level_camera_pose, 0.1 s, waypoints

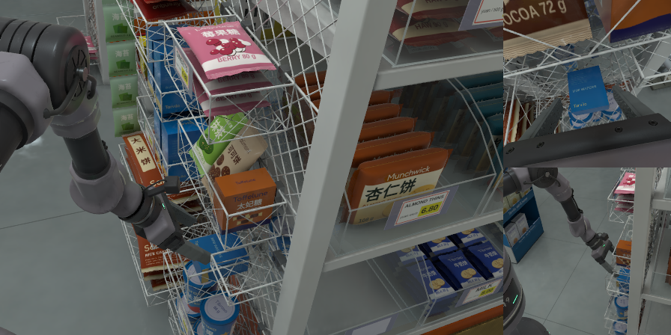R -36 803 708, 60 75 27, 39 1 -92, 91. Camera 1045, 6 65 76, 100 -9 0
R491701427560575527539501408091

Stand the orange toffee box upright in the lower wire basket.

R488683422570565530539500408064
